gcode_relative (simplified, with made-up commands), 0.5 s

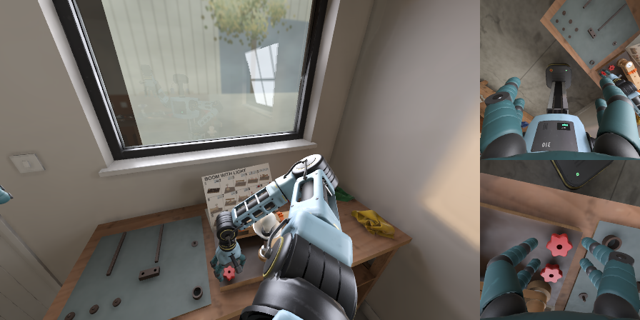R 297 -389 893, 0 0 -100, 56 83 0, 63, tips 18 -40 131, 19 40 131, -19 40 131, -19 -40 131. L 447 -22 1402, 0 0 -100, 0 -100 0, 112, tips 19 66 131, 19 -66 131, -19 -66 131, -19 66 131. Base. Camera 95 -84 1525, 41 -80 -44, -89 -46 0

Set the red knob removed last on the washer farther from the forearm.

T1 G91 G1 X0.6 Y-2.0 Z-17.6 A0.1 B0.1 C-0.5 S50.9
T1 M100 (thumb) 0.0 7.2 0.1
T1 M100 (index) 0.0 -6.9 0.1
T1 M100 (middle) 0.0 -7.2 0.1
T1 M100 (ring) 0.0 7.0 0.0
